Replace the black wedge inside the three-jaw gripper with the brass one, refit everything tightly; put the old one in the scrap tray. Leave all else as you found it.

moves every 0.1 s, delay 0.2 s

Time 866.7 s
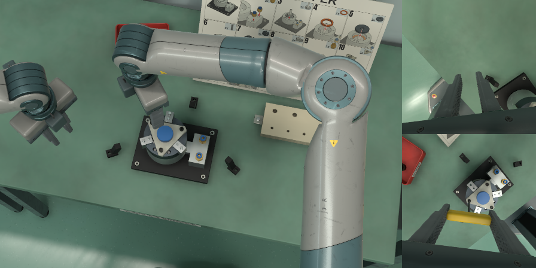C572 R474782358500600500554500416079e554699332 L425797347500600500565500576029e348720313

R500499499500426500500
R500499498500426500500
R500499499500426500500e500515504
R501499498500426500500
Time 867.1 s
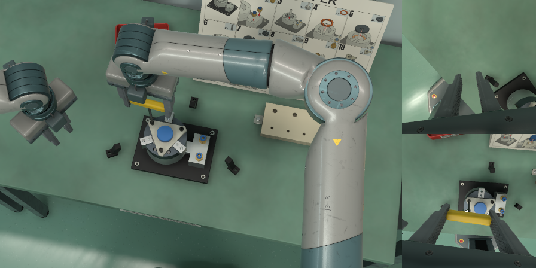C572 R474782358500600500599500484079e556705334 L425796347500600500565500576029e348720313

R501499499501426500500
R501499498500425500500
R501499499500425500500
R501499499500425500500
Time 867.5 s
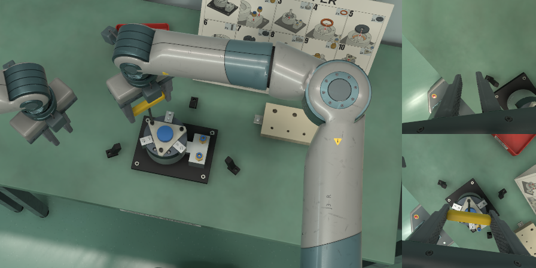C572 R474782358500600500576500565079e556709335 L425796347500600500565500576029e348720313

R501499498500427500500
R501499498500428500500
R501499498500429500500
R501500499500429500500e498510502
